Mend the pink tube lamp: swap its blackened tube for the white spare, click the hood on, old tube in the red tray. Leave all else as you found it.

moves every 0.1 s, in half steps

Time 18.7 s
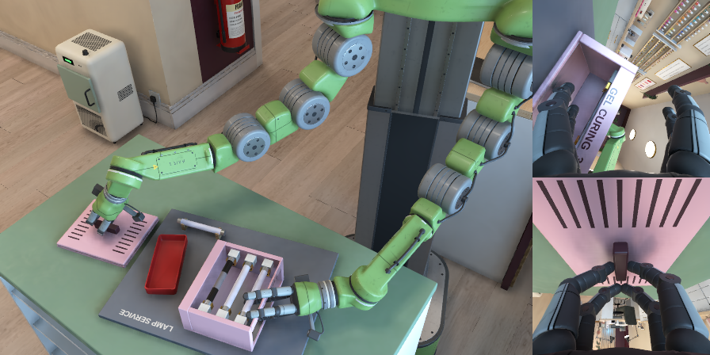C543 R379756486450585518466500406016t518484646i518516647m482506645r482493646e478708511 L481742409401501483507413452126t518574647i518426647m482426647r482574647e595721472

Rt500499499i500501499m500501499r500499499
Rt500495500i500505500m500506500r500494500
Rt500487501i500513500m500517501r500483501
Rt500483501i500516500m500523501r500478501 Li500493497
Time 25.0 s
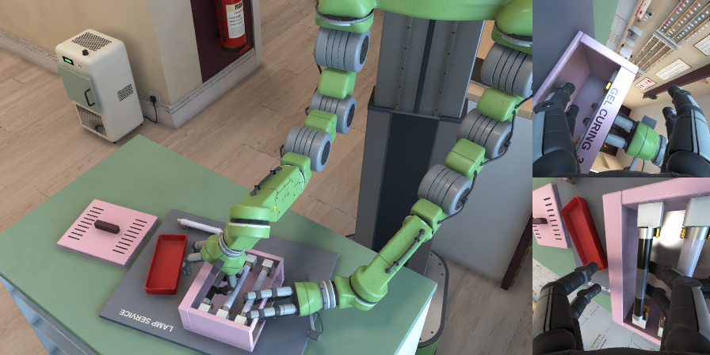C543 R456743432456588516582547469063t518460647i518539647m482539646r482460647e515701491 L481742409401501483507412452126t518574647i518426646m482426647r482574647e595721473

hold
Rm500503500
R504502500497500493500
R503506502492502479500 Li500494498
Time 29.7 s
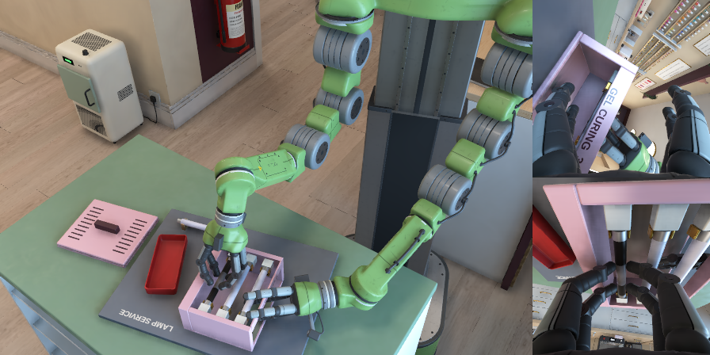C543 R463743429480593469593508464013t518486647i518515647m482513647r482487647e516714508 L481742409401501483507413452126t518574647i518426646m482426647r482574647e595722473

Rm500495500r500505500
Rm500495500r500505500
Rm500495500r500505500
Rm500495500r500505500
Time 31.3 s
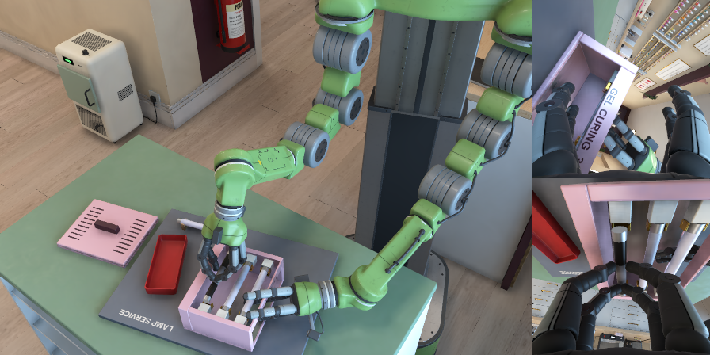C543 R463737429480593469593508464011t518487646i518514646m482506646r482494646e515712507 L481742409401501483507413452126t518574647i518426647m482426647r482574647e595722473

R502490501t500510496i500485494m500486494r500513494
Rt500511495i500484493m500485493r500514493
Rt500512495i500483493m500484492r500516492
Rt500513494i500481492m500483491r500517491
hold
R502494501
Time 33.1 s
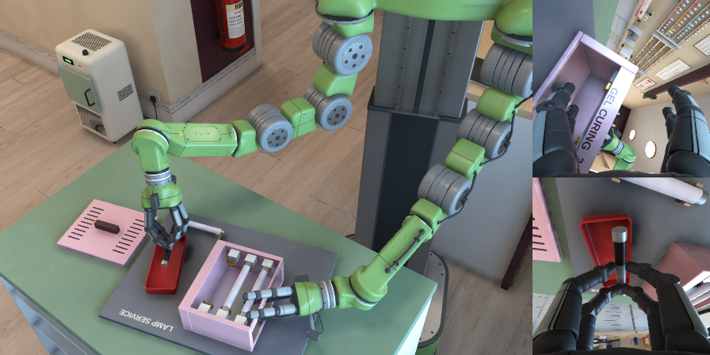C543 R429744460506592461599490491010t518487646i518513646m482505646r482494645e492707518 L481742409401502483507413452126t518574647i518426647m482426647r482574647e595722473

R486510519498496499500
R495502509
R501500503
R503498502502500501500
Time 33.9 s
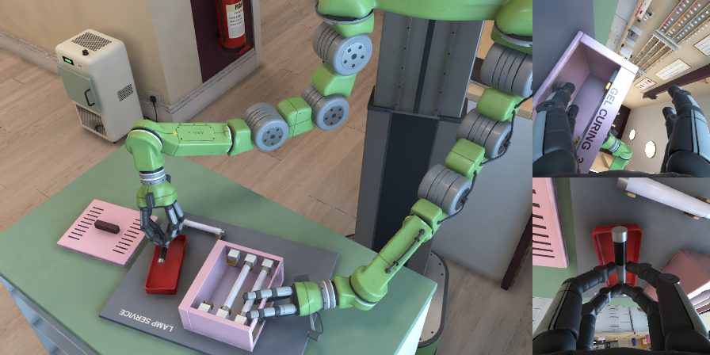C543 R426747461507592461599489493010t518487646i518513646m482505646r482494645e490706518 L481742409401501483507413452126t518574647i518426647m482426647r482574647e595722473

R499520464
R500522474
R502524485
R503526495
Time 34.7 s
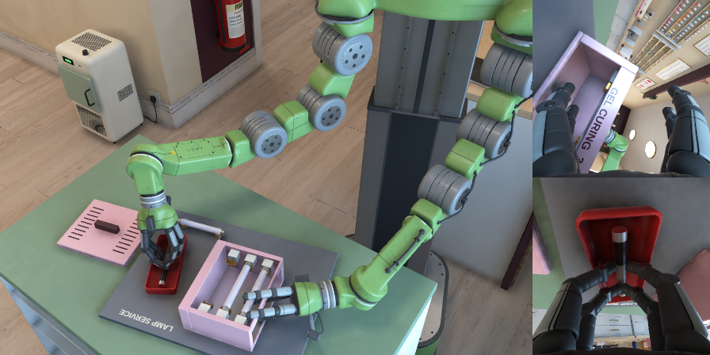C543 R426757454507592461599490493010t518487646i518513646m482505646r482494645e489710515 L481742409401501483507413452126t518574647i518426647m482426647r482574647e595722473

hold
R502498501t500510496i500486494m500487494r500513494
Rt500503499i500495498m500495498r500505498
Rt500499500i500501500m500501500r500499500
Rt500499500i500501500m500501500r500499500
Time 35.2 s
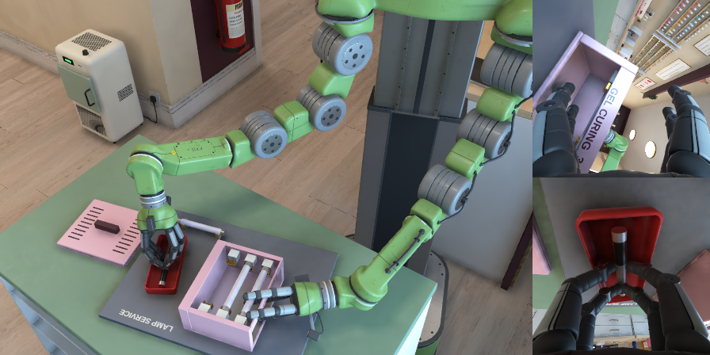C543 R426757454507592461599490493012t518486647i518514646m482506646r482493646e489710515 L481742409401501483507413452126t518574647i518426647m482426647r482574647e595722473

Rt500499500i500502500m500502500r500498500
Rt500498500i500502500m500502500r500498500
Rt500496500i500503500m500503500r500497500
Rt500497500i500501500 Li500494497
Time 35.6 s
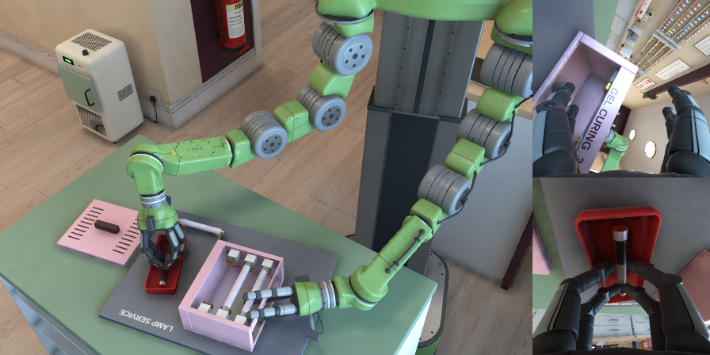C543 R426757454507592461599490493017t518483646i518517646m482509646r482491646e489710515 L481742409401501483507413452126t518574647i518426647m482426647r482574647e595722473

Ri500499500
Rt500498500
R502494501
R502472501500502500500
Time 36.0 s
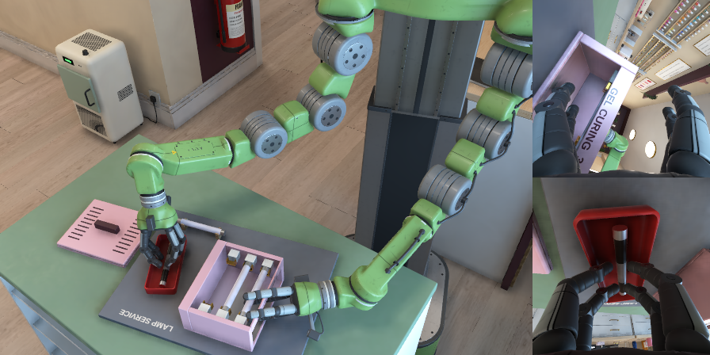C543 R426756454507592461599490493019t518481646i518516646m482510646r482489646e489710515 L481742409401501483507413452126t518574647i518426646m482426647r482574647e595722473

R503452502500506500500m500502500r500498500
R504458500502516501500t500502500i500501500m500506500r500494500
R506478501502526501500m500506500 Li500493498
R506486501504534500500m500505500
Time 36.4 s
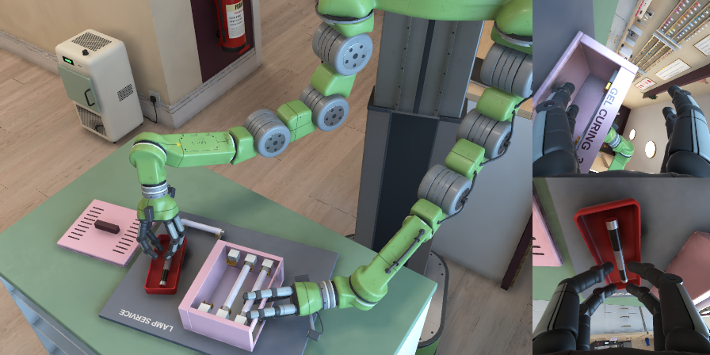C543 R426749455500592461597490478018t518483646i518517646m482515646r482484646e491709516 L481742409401501483507413452126t518574647i518426647m482426647r482574647e595722473

R506488501504536500500i500501500
R507490504503536502500r500499500 Li500494497
R510490506503536502500
R518488513506536501500
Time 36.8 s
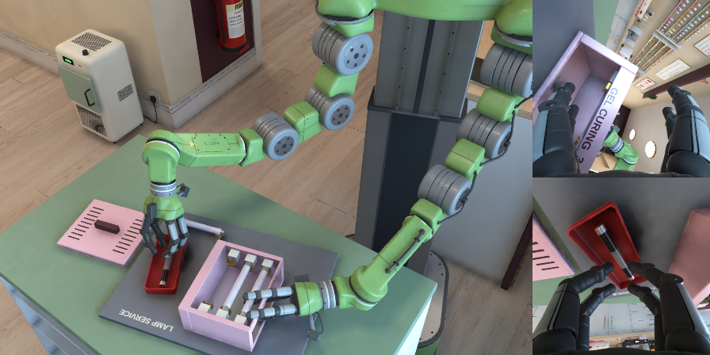C543 R427747456489593466587492452018t518483646i518517646m482517646r482483646e496712516 L481742409401501483507413452126t518574647i518426647m482426647r482574647e595722473

R525486520506536501500
R540484534503536502500
R550484545503536502500
R548486544504536500500
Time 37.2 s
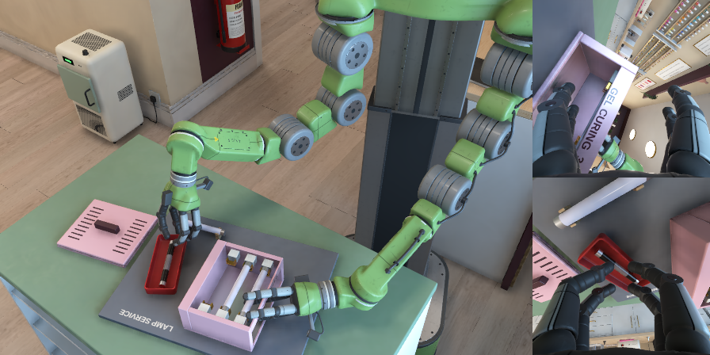C543 R436744464479594473570496429019t518483646i518517646m482517646r482483646e506716520 L481742409401501483507413452126t518574647i518426647m482426647r482574647e595722473

R540490534504534500500
R531494526506534501500 Li500493496
R526496523506536501500
R522496518504536500500
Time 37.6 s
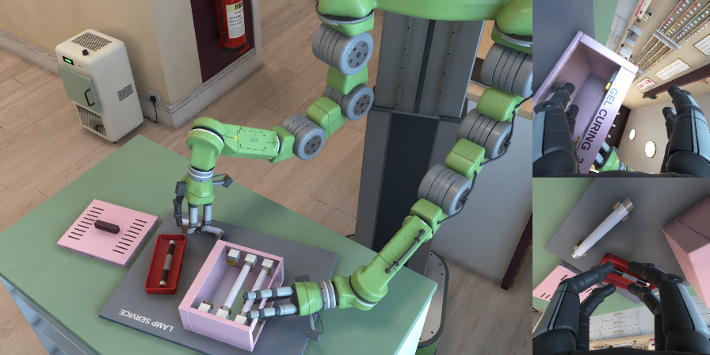C543 R442743470472594483548499413019t518483646i518517646m482517646r482483646e513718523 L481742409401501483507413452126t518574647i518426646m482426647r482574647e595722473

R520498517504536500500
R518498516504536500500
R516496512506536501500
R516498512506536501500 Li500494498
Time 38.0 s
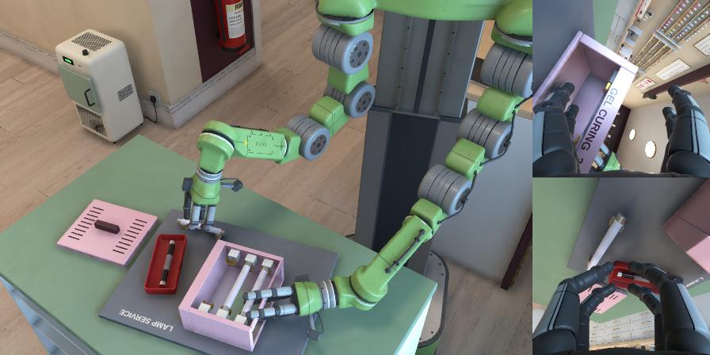C543 R445742473468594495522502403019t518483646i518517646m482517646r482483646e516719522 L481742409401501483507413452126t518574647i518426646m482426647r482574647e595722473

R514498511503536502500
R514498511503536502500
R514498511504536500500
R514498511504536500500
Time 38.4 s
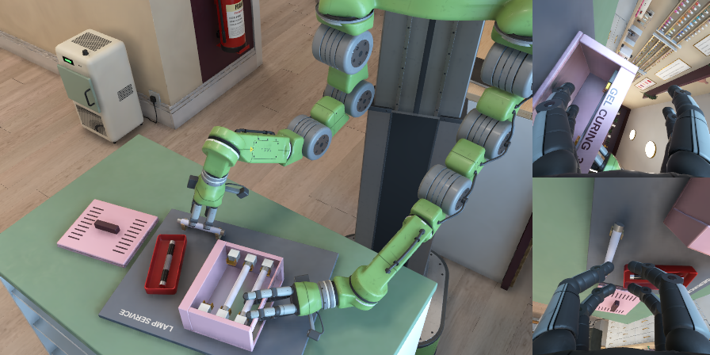C543 R448742476467594507495505400019t518483646i518517646m482517646r482483646e517718521 L481742409401501483507413452126t518574647i518426647m482426647r482574647e595722473

R514498511505536503500
R514498511505536503500
R513498510504534500500
R511498509503526499500
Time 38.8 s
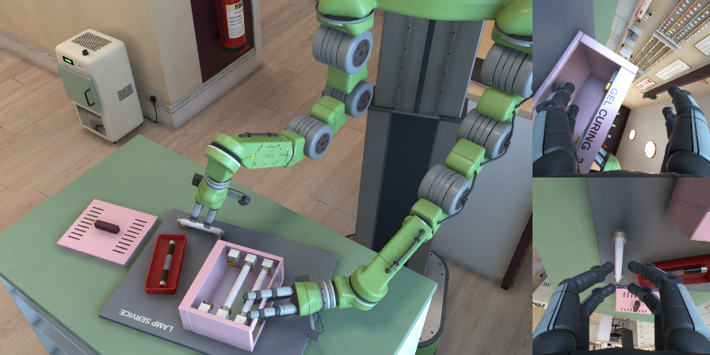C543 R450742478469593518469508405019t518483646i518517646m482517646r482483646e518715519 L481742409401501483507413452126t518574647i518426647m482426647r482574647e595722473

R507498507502518501500
R504498505502510501500
hold
hold
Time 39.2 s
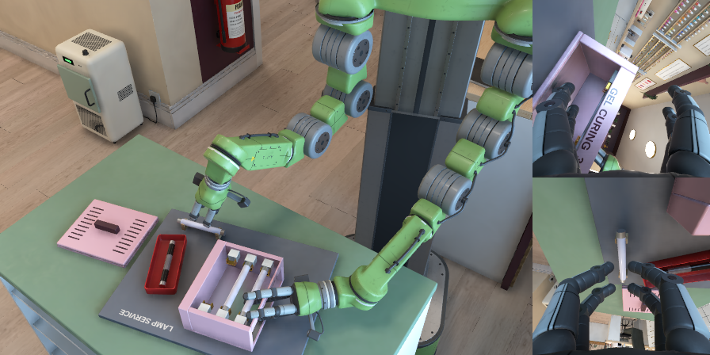C543 R451742479470593521463509408019t518483646i518517646m482517646r482483646e517714518 L481742409401501483507413452126t518574647i518426647m482426647r482574647e595722473

R496516507500502500500t500496500i500504500m500504500r500496500
R488534512
R485540512
R487536511
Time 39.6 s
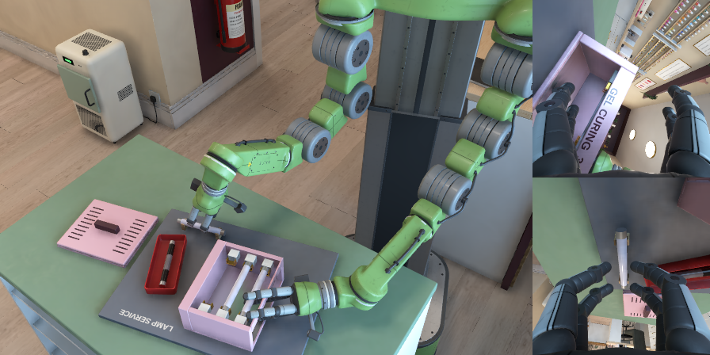C543 R448749481470593522462509408026t518479646i518521646m482521646r482480646e517719519 L481742409401501483507413452126t518574647i518426647m482426647r482574647e595722473

R490528508499502502500
R493524507
R496520507500500500500
R497516505
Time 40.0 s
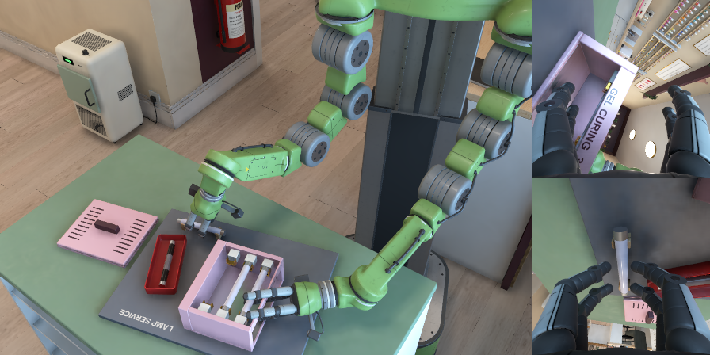C543 R446755482470593522461509408026t518479646i518521646m482521646r482479646e516722520 L481742409401501483507413452126t518574647i518426647m482426647r482574647e595722473

R498510503
R501504503
hold
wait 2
Rt500504500i500496500m500496500r500504500
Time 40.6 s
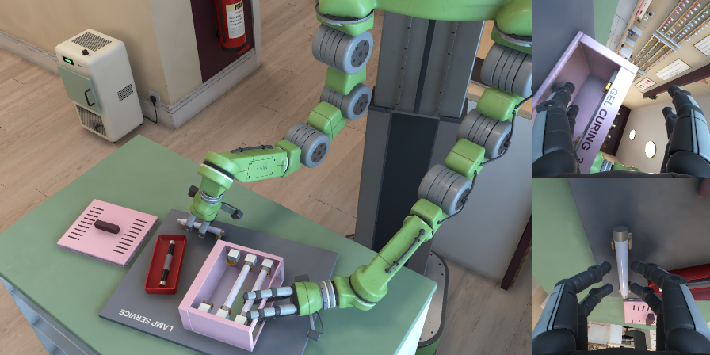C543 R446756483470593522461509408026t518479646i518521646m482521646r482479646e516723520 L481742409401501483507413452126t518574647i518426647m482426647r482574647e595722473

hold
Rt500504500i500496500m500496500
Rt500504500i500495500m500496500r500504500
Rt500504500m500496500
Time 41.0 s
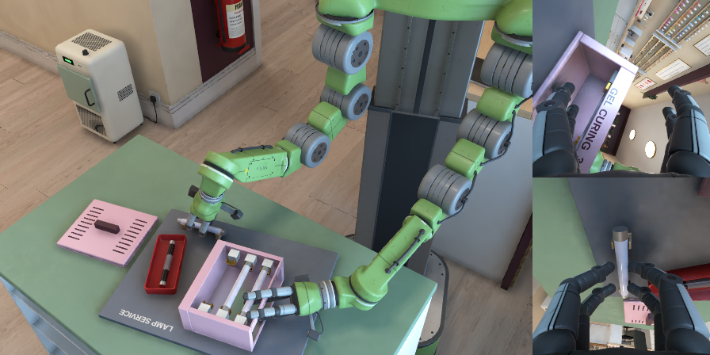C543 R446756482470593522461509408016t518485646i518517647m482516646r482484646e516723520 L481742409401501483507413452126t518574647i518426647m482426647r482574647e595722473

Rt500504500i500501500m500496500r500504500
Rt500504500m500496500r500504500
Rt500504500m500496500
Rt500499500m500496500r500504500
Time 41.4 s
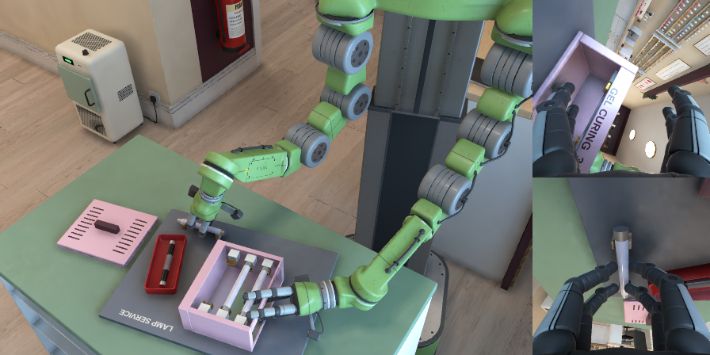C543 R446756483470593522461509408014t518488647i518519647m482512646r482488646e516723520 L481742409401501483507413452126t518574647i518426647m482426647r482574647e595722473

R502500501i500499500m500501500r500504500
Rm500501500r500504501
Rr500504500
Rr500505500
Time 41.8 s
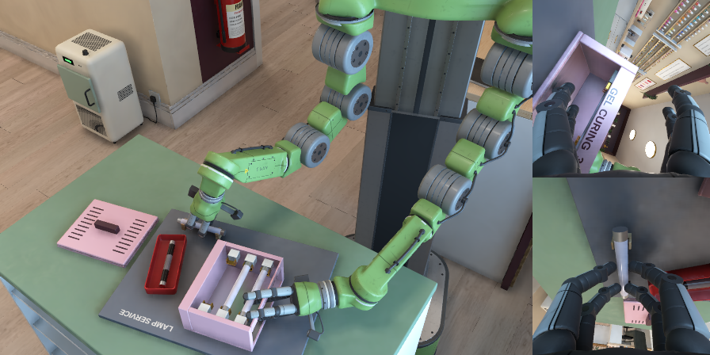C543 R446756483470593522461509408016t518486647i518518647m482512646r482493647e516724520 L481742409401501483507413452126t518574647i518426647m482426647r482574647e595722473

Rt500506498i500491497m500492497r500507497
Rt500512495i500482493m500483493r500514492
Rt500516492i500476489m500477488r500519488
Rt500515493m500478489
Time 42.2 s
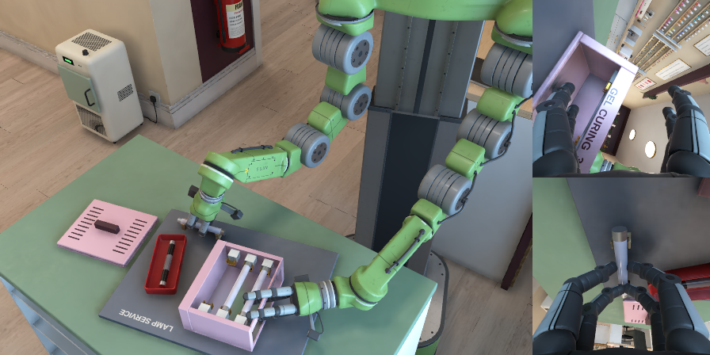C543 R446756482470593521461509408010t518489646i518515646m482509645r482499643e516723520 L481742409401501483507413452126t518574647i518426647m482426647r482574647e595722473

R503500502i500479490r500515491
R503486502
R504460500500496500500
R507442493500486500500
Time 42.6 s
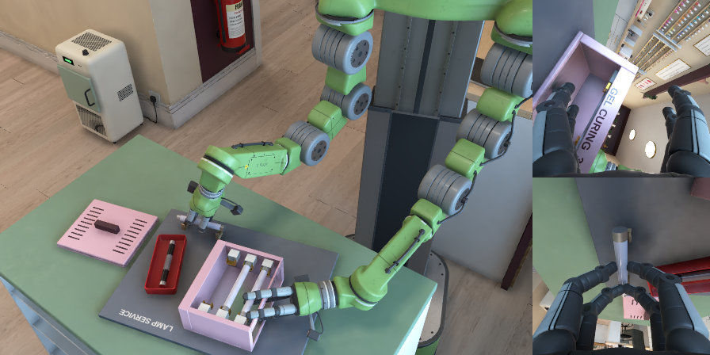C543 R446750482469593521464509407010t518489646i518515646m482508645r482498644e516722520 L481742409401501483507413452126t518574647i518426647m482426647r482574647e595722473

R509440485500476500500 Li500493497
R513448475500468500500
R515460467500464500500
R516470463500464500500
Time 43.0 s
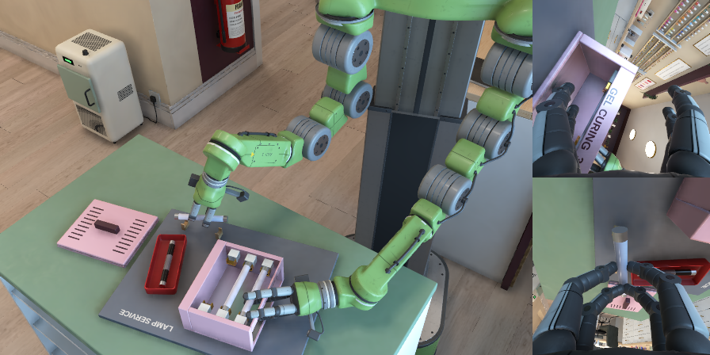C543 R448740476465593512488509401010t518489646i518515646m482508645r482498644e517717519 L481742409401501483507413452126t518574647i518426647m482426647r482574647e595722473

R516476458500462500500 Li500494497
R517478457500462500500
R519480458498464499500
R519482458498464499500
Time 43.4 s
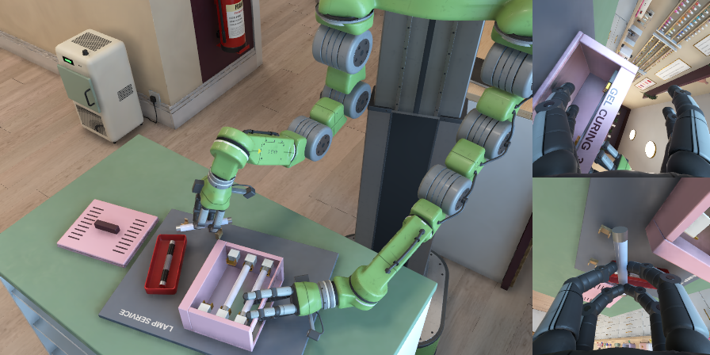C543 R452736466464593502516509402010t518489646i518515646m482508645r482498644e518715517 L481742409401501483507413452126t518574647i518426646m482426647r482574647e595722473

R518482455500464500500
R518484455500464500500
R518486455500462500500
R518484455500462500500
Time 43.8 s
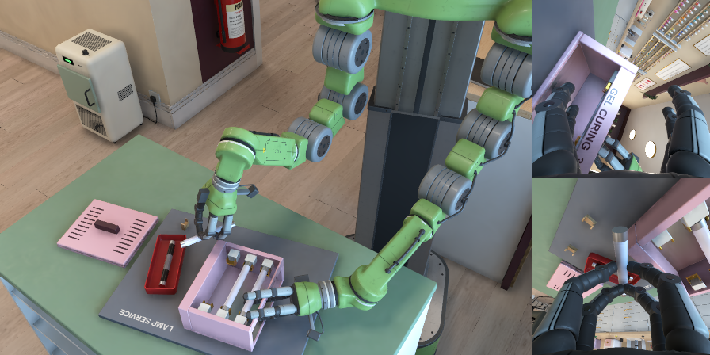C543 R455733455464593492543509410010t518489646i518515646m482508645r482498644e517714514 L481742409401501483507413452126t518574647i518426646m482426647r482574647e595722473

R517486457498464499500
R517486457497464501500
R518488455499464502500
R518488455500462500500
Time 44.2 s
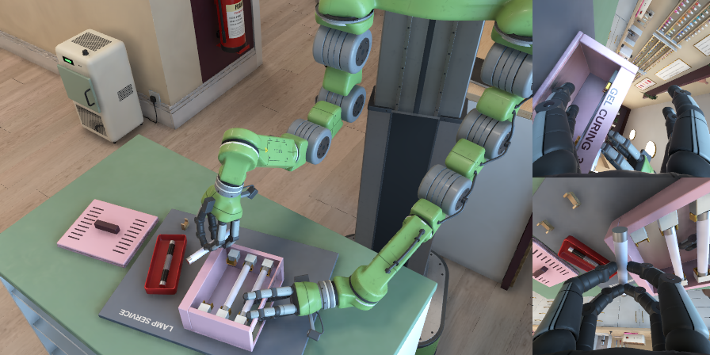C543 R459730444468593483566509426010t518489646i518515646m482508645r482498644e517712510 L481742409401501483507413452126t518574647i518426646m482426647r482574647e595722473

R517488457498462499500
R516490458498464499500e492488486
R516494458500464500500e493488484
R514502462499464502500e492496486
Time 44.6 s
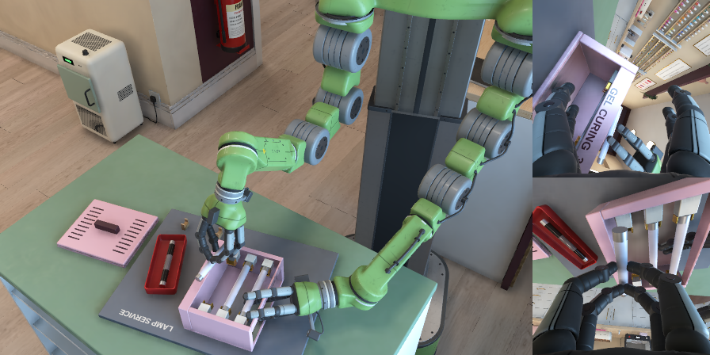C543 R462729435474593475584509447010t518489646i518515646m482508645r482498644e515709506 L481742409401501483507413452126t518574647i518426646m482426647r482574647e595721473

R512514470497464501500e494506491
R508524479498472499500e497508498
R505530489500482500500
R503524495500490500500
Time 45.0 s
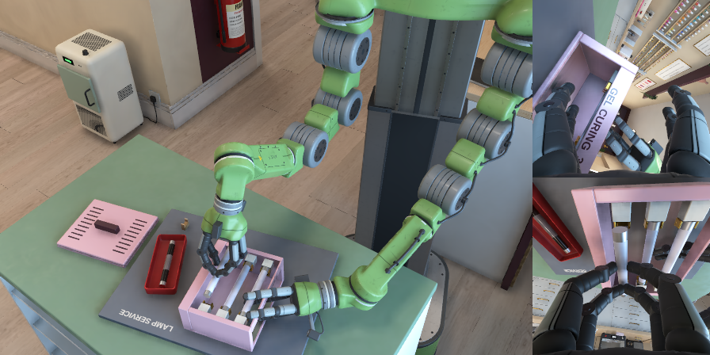C543 R463735430480593470593509464010t518489646i518515646m482508645r482498644e514711506 L481742409401501483507413452126t518574647i518426646m482426647r482574647e595721473

R503514499
R503504502
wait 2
R502498501
hold
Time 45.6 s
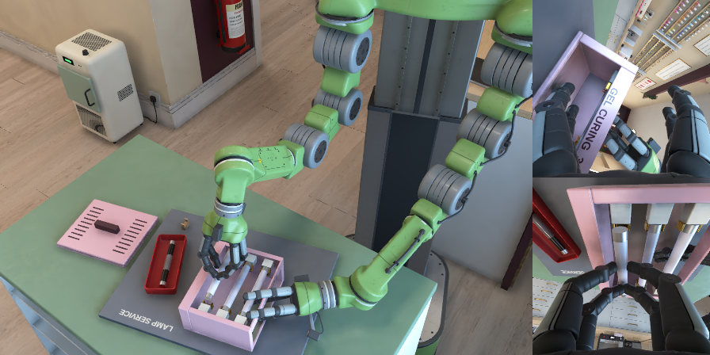C543 R463736430480593470593508464010t518489646i518515646m482508645r482498644e515712506 L481742409401501483507413452126t518574647i518426646m482426647r482574647e595721473

R502504501t500524486i500467481m500468480r500528481
R500512500502504501500t500535475i500453464m500456463r500540464 Li500493498
R500514500503504499500t500536474i500452462m500455461r500541462
R500512500t500535475
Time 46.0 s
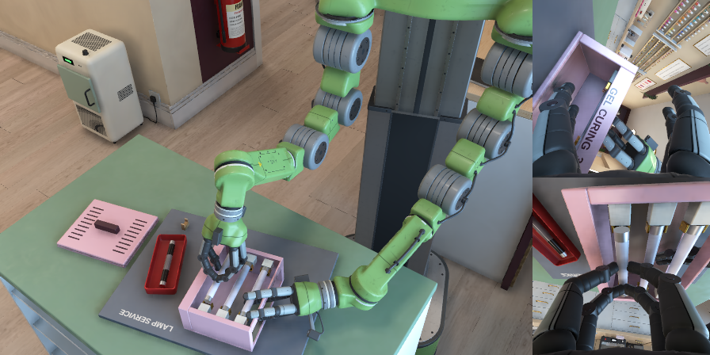C543 R463739430480594471592509463008t518490645i518515646m482508645r482499643e515713506 L481742409401501483507413452126t518574647i518426647m482426647r482574647e595721473

R499508497t500534476
R499504494
R500506496496500502500 Li500493496
R503514502490500505500
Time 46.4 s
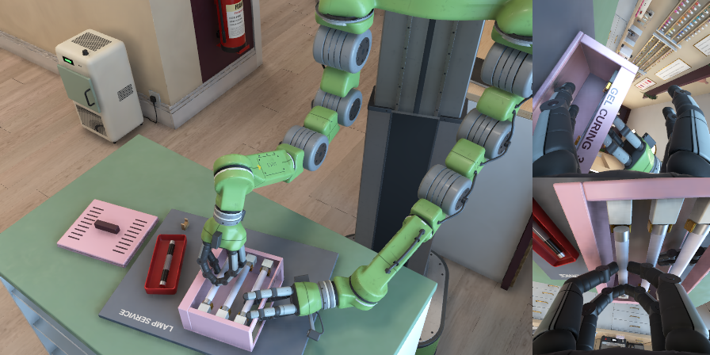C543 R462741429479593470592509463008t519490645i518515646m482508645r482499643e514714506 L481743409401501483507413452126t518574647i518426647m482426647r482574647e595721473

R504520505
R503526502503502499500
R503524499510502495500 Li500493496
R503528499514502492500
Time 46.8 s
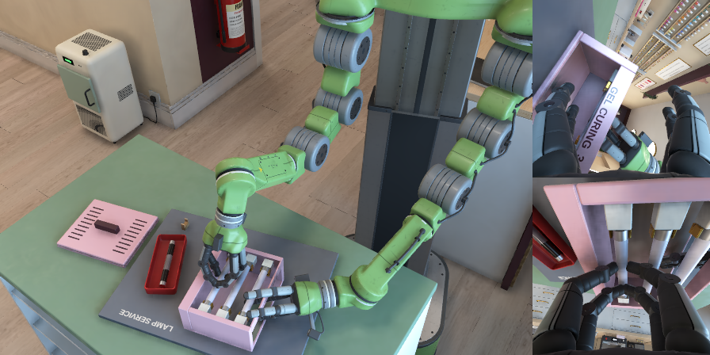C543 R462743429479593471592509462008t518490645i518514646m482507644r482499643e515716507 L481742409401501483507412452126t518574647i518426646m482426647r482574647e595721473

R503532499513502494500
R502532501
R501528503501500498500m500456465r500541464
R504522505487500502500 Li500494498
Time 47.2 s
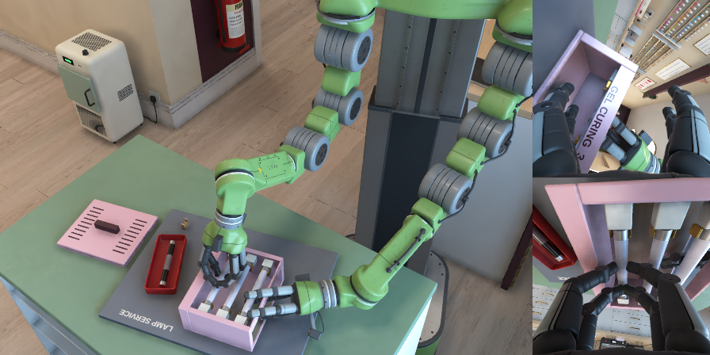C543 R462743429478593470592509463008t519490645i518514645m482507643r482499642e515715506 L481742409401501483507413452126t518574647i518425646m482426647r482574647e595721472

R504512505485500505500
R503502502m500455463
R503494502 Li500495498
R504490500
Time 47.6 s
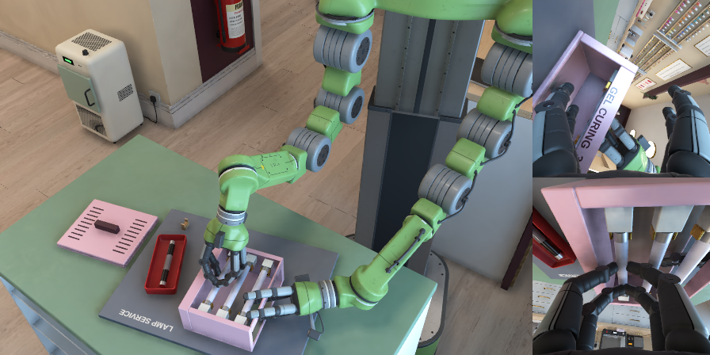C543 R462743429477591466592509462008t518490645i518514646m482508644r482499642e516718509 L481742409401502484506413451126t518574647i518425646m482426647r482574647e595721472

R504488500498500499500 Li500495498
R503488502 Li500495498
hold
hold
R504492500t500519490i500471485m500473485r500524485
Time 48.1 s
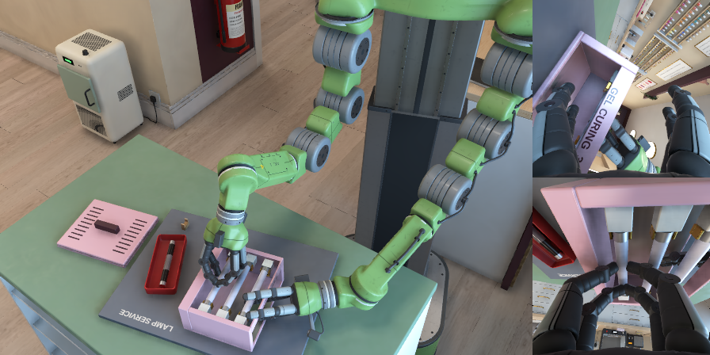C543 R462743429477591465592508462008t518490645i518514646m482508644r482499642e516718509 L481742409401502484506413451126t518574647i518426647m482426647r482574647e595721473

R503496502t500499500i500499500m500499500r500501500
Ri500501500m500501500r500499500
Rt500499499i500501499r500499499
Rt500499499i500501499m500500499r500499499
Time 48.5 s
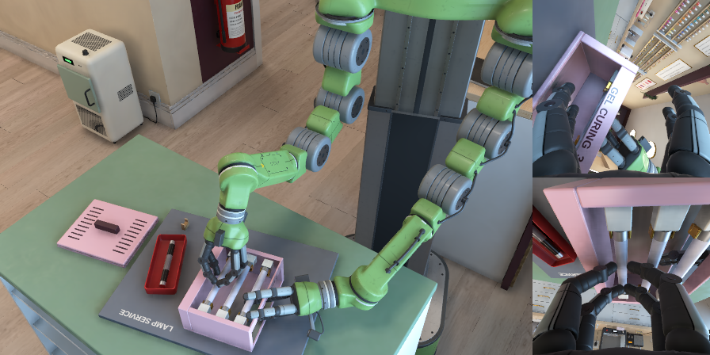C543 R463742429477591464592508462013t519487645i518516646m482511645r482497643e516718509 L481742409401502484507413452126t518574647i518426647m482426647r482574647e595721473

R502502501t500498500i500502500m500501500
Rm500501499
Ri500501500m500502500r500498500
R503496502t500499501i500499500m500504501r500491502 L505498503
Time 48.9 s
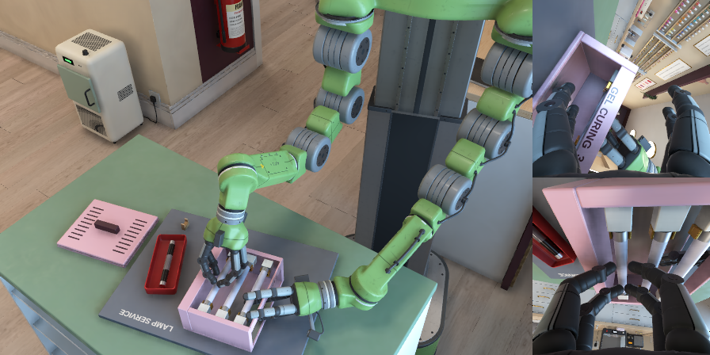C543 R462742429477591465592508462016t519486645i518517646m482512645r482495643e516718509 L481742409401502483507413452126t518574647i518426647m482426647r482574647e595721473

R503474502m500503501 L516490505
R502452501500504500500r500493502 L534482506
R498448503499516502500t500499500m500502500r500495501 L556482511
R496456507498526503500m500502501r500496502 L573488514496500500500i500502501
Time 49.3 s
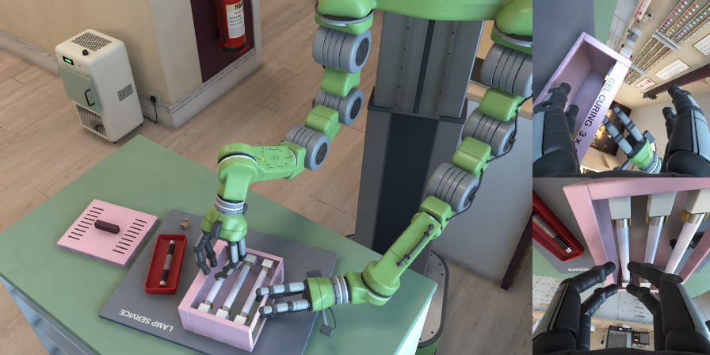C543 R462734430474590466589509455016t519484646i518516646m482515646r482486645e516715508 L489740410401502483506412452126t518574647i518421645m482426647r482574647e601724477

R487468513496532502500t500499501i500500501 L569492514488502493500i500504502
R473476521496534502500t500499501r500498501 L553492509480504487500i500504502
R457486532497536501500m500501500 L531492507474504484500i500503501
R445492539497536501500r500499500 L516494505471504482500
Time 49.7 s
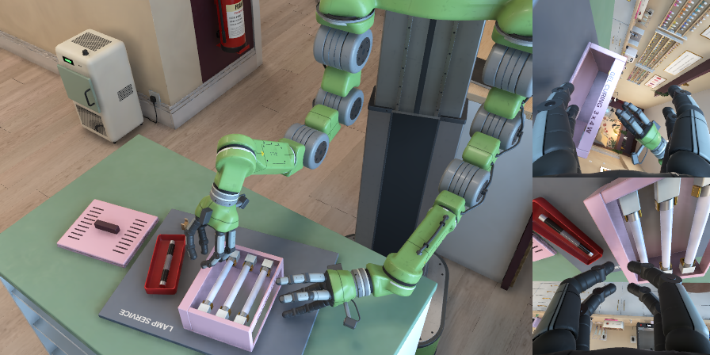C543 R454729435465589472574508433017t519483647i518517647m482517647r482484647e515713507 L499739412402510484496406467126t518574647i518426647m482426647r482574647e609725482

R437496546498534503500 L511490505471506482500
R431498551498534503500 L515484507472506481500
R431502556496536502500 L520478510472504481500
R429504558496536502500 L525470513473504483500
